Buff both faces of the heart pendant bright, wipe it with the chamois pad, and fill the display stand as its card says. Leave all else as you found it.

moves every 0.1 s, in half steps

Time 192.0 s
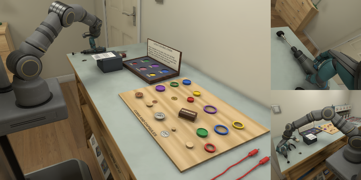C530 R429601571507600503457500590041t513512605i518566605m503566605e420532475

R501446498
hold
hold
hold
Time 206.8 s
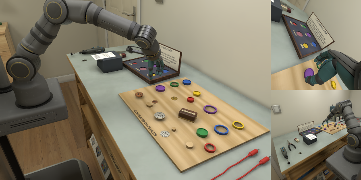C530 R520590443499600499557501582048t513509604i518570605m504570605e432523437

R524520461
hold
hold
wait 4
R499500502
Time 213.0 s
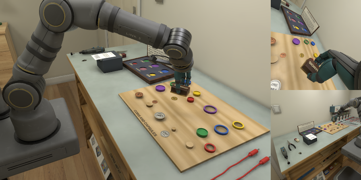C530 R537581402500600500555500583029t513518604i517559605m503560605e449518389

R422432605
R420444609502498501500
R418452612
R415460613
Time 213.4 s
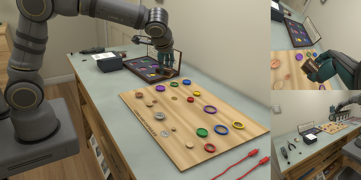C530 R523571422500600500555500584029t513518604i517559605m503560605e436511391

R414466615
R414472615
R414476615
R413480617
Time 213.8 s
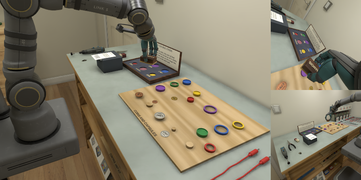C530 R509566440500600500554500584029t513518604i517559605m503560605e426508390

R412484618
R412488618
R412492618
R413494617
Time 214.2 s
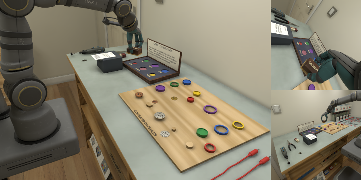C530 R495565459500600500554500584029t513518604i517559605m503560605e420507390

R413498617500498500500
R412500618
R412504618
R412506618
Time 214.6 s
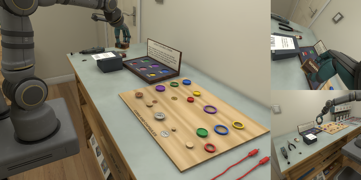C530 R481565478500600500554500584029t513518604i517559605m503560605e420508393

R413510617
R413514617
R413518617
R413522617
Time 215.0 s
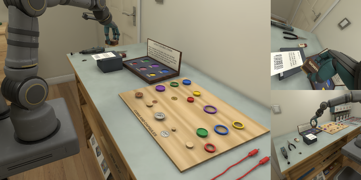C530 R469567494500600499554500584029t513518604i517559605m503560605e422509401

R413526617
R414530615e495534584
R415536613
R418542612
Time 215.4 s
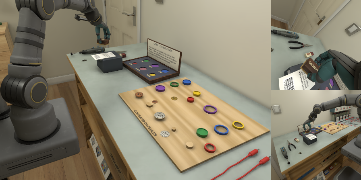C530 R453572515500600499554501584029t513518604i517559605m503560605e423515414

R420550609
R422558605
R426570598502498501500
R431582592
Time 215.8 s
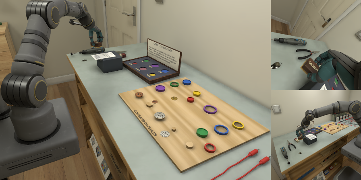C530 R441582532500600499553501585029t513518604i517559605m503560605e420525429

R445594575
R459598555
R476580532
R489556517
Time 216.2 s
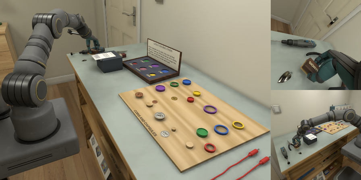C530 R434596541500600499553501585029t513518604i517559605m503560605e417536439

R497528505
hold
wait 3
R501498498
hold
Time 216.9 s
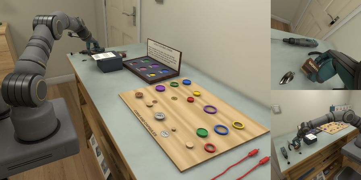C530 R434599542500600500553500585029t513518604i517559605m503560605e417538440

hold
R502498496
hold
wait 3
R474502490
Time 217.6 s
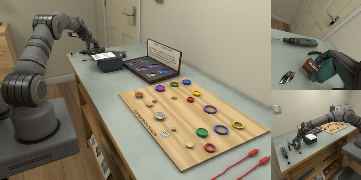C530 R434599541500600500553500585029t513518604i517559605m503560605e417538440

R447506480
R424514472501500498500
R422520468
R442520477i500489498m500493498
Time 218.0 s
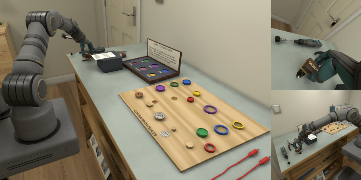C530 R424601538500600500553500585029t513518604i517559605m503560605e412534438

R469518485
R489514494
R501512498
R505508507
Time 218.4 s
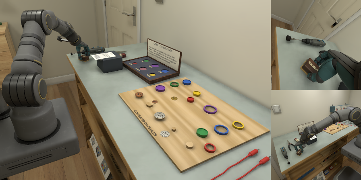C530 R420604536500600500553499585029t513518604i518559606m503559605e409533437

R511504513
R506502506
R499502493
R491502479
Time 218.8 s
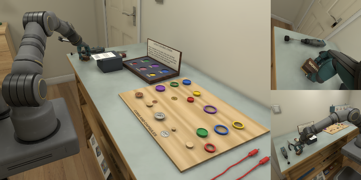C530 R421604538500600500553499585029t513517604i518559606m503559605e410534438

R488502475
R495502488
R505502503
R514502517
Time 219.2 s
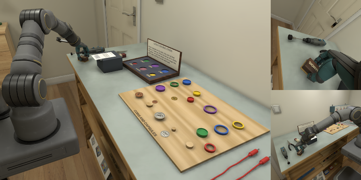C530 R419604535501600501553499585029t513517604i518559606m503559605e409533437

R516502520
R507502508
R497502494
R490502481
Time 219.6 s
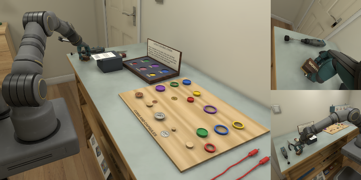C530 R421604538500600500553499585029t513517604i518559606m503559605e410534438

R487502477
R495502488
R505502503
R514502517
